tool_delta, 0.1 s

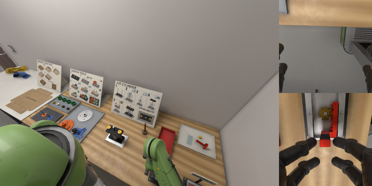R 72 705 170, 4 100 -1, -38 0 -92, 25, tips 18 -21 147, 18 20 146, -18 18 146, -18 -18 146. L -360 619 203, 0 100 0, 92 0 -40, 126, tips 18 74 147, 18 -74 147, -18 -74 147, -18 74 147. Base. Camera 788, 0 66 75, 100 0 0

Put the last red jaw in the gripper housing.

R500500492500500500501t500499500i500501500m500503500r500498500 L500500500500500500500
